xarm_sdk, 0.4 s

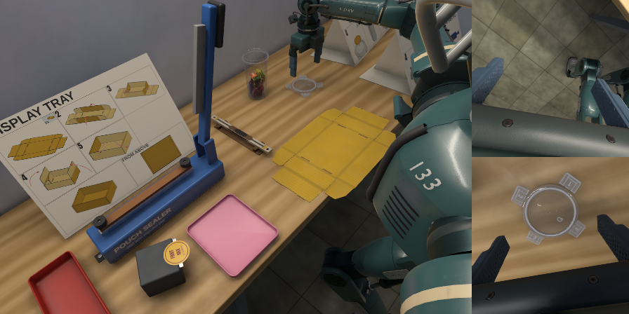R 359 -598 85, 0 0 -100, -53 -85 0, 110. L 348 423 169, 0 0 -100, 0 -100 0, 110. Base. Camera 244 371 630, 28 -65 -71, -95 -30 -9
right.set_servo_cartesian([358.6, -597.9, 84.7, -179.8, 0.0, -32.3])
right.set_gripper_position(849)
left.set_servo_cartesian([348.4, 422.9, 168.8, 180.0, 0.0, 0.0])
left.set_gripper_position(850)
base.move(0.0, 0.0, 0.0)

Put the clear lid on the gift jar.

right.set_servo_cartesian([359.5, -598.9, 47.0, -179.8, 0.0, -32.4])
